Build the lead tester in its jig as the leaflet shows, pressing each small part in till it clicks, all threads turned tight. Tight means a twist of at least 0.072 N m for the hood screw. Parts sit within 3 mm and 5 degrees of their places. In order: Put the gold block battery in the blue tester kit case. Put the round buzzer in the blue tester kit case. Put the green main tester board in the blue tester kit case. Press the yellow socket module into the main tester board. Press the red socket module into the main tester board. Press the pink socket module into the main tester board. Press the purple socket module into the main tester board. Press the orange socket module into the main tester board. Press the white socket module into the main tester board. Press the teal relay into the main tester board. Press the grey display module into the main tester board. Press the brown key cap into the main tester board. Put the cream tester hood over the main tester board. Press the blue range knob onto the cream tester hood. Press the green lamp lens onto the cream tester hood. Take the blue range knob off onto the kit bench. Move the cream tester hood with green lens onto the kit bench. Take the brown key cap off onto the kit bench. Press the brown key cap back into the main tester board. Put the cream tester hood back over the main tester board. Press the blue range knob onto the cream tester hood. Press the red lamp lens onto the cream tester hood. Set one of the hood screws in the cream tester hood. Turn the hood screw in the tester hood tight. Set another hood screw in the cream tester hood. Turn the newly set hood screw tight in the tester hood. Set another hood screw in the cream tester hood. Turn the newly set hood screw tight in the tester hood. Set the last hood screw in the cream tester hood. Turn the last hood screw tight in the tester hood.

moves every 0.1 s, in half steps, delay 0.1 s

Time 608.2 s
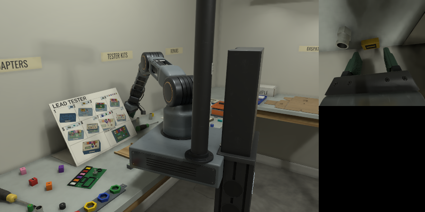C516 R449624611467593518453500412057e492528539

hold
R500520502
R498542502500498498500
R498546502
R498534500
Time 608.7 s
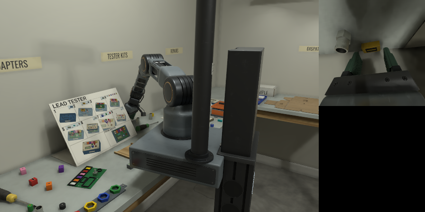C516 R449630611467593517454500411057e491534540

R500518500
hold
hold
hold
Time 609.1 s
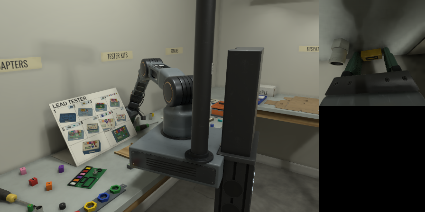C516 R449633611467593517454500411057e491536540

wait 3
R500500500500500500460
R500500500500500500460
R500500500500500500460
hold
R500500500500500500460
R500500500500500500490
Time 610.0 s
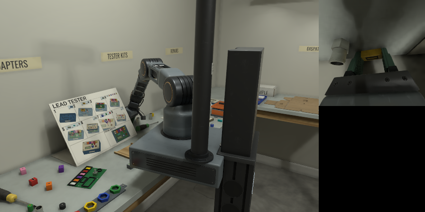C516 R449633611467593517454500411047e491536540

R500500500500500500490
R500500500500500500490
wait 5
R502480500
R502458500
R506448496
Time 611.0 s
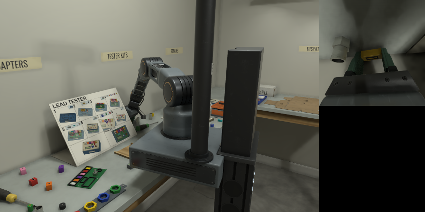C516 R449627611467593518454500411047e492532540

R515454491
R540462479
R565468465
R576476446500498500500
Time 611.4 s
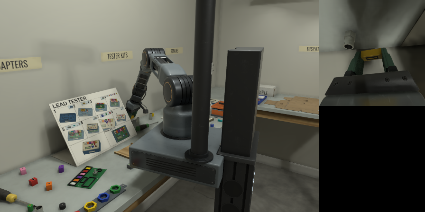C516 R460620605467593518454501411047e496520537

R576484432500492498500
R562490423498472494500
R548494420499452490500
R536498419497442490500
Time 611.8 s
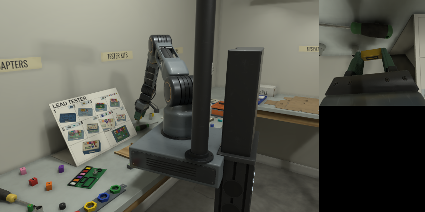C516 R472618589468594510476502403047e502507532

R530500418497438492500
R526502420496436494500
R524502420498436496500
R522500417496436498500
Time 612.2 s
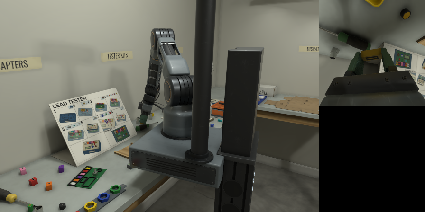C516 R477618574471596496517501401047e504501529

R522500417496438502500
R522502419496438504500
R524504420496438506500
R522510419493438508500
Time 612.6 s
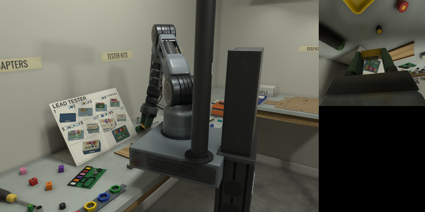C516 R482618554475594479563499423047e505497526

R522518423493442508500
R519534433496460506500
R516546447498480504500
R508548469500492502500
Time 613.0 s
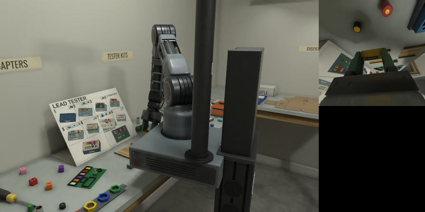C516 R486625542478593470580500441047e505500528

R503540488
R500522500
R500508502500500500500
hold
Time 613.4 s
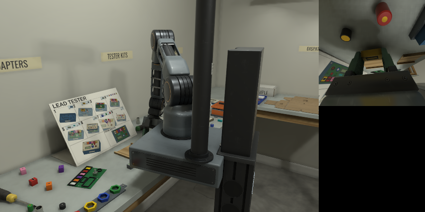C516 R486630540478593470581500442047e504504531

hold
hold
R500504500
R500512500
R500516500
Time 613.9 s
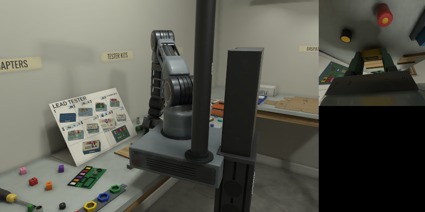C516 R486632540478593470581500442047e504505531

R500514500
hold
R500504500
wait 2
R500500500
R500498500500500500515
hold
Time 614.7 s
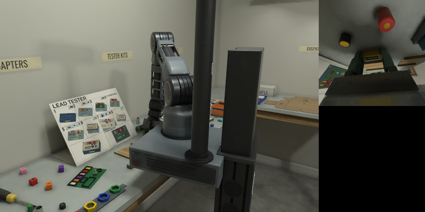C516 R486633540478593470581500442047e504506532

hold
hold
hold
hold
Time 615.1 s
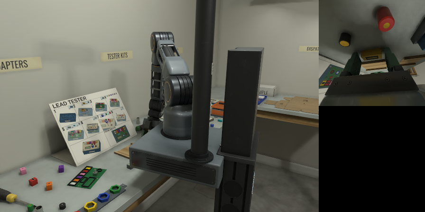C516 R486633540478593469581500442062e504506532

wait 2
R500474500500500500478
R498450498500502498500
R500456498501520490500
R500478500499538482500
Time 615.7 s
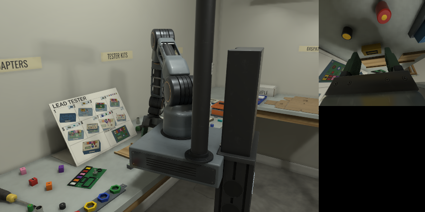C516 R486625540479593471577498437059e504499528

R500492502500548478500
R500496500500554478500
R500498500502554480500
R502498502504554480500
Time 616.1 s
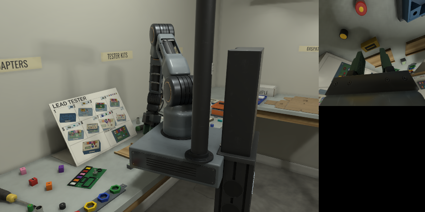C516 R486624540484596478547488413040e503496525

R502498502504556480500
R500496500503556482500
R500496502505556484500
R500498500505556484500
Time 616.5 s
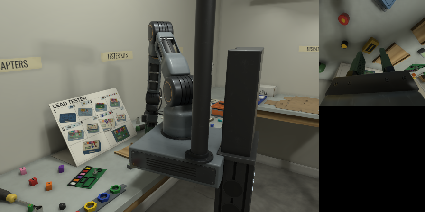C516 R486624541489598486512487402040e501494522

R500498500507556485500
R500496502507556487500
R502496500507556489500
R502498500509552491500
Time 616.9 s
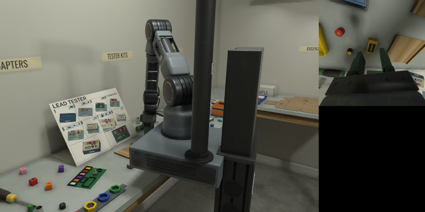C516 R486623541495600494471493405040e499493519

R500498500509546493500
R498500500506536494500
R498506498504522496500
R496512496
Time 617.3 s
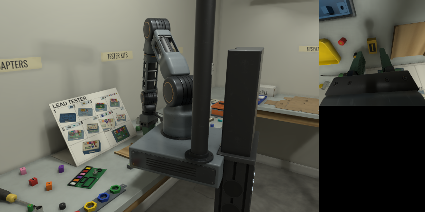C516 R486623541499600500443500418040e497493518

hold
hold
R500500500
hold
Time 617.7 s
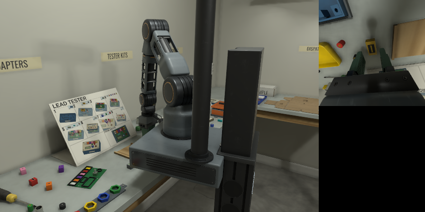C516 R486624540500600501442500418040e496493519

hold
R502524500498502500500
R502546500
R502548500
R500534500
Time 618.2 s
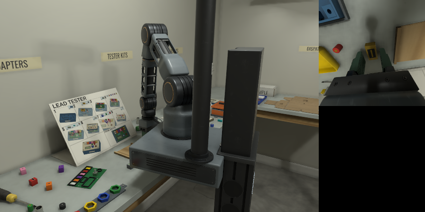C516 R486632540500600500441500419040e494499524

R500518500
hold
R500500500
hold
R500500500
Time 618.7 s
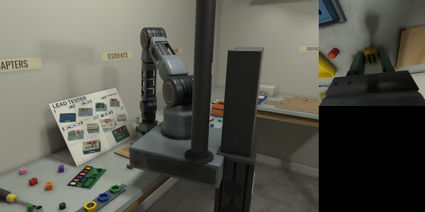C516 R486634540500600500441500419040e494501525

hold
hold
R500500500500502500460
hold
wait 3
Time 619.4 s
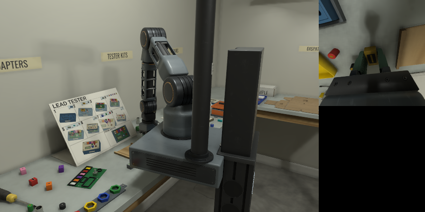C516 R486634540500600500441500420025e494501525

hold
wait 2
R500482500
R500464500
R500454500500498500500
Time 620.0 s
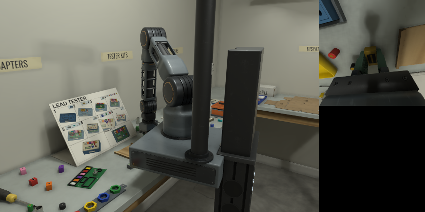C516 R486630540500600500441500420025e495498523

R502454500500496500500
R502460500498488500500
R506466500498480500500
R518470503500468500500
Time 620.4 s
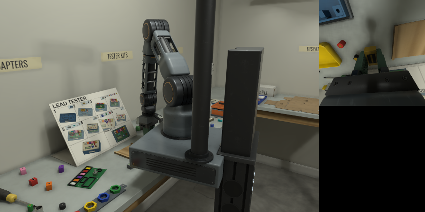C516 R487623540500600499446499416025e498491517

R534472505500456500500
R546476504500450500500
R550480504500450500500
R546484502500456498500
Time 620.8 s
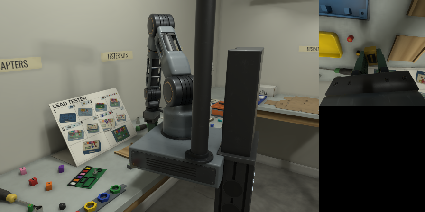C516 R495616541500600499480499402025e505487515

R540486501500464498500
R532488500500474500500
R524490502500484500500
R514494501
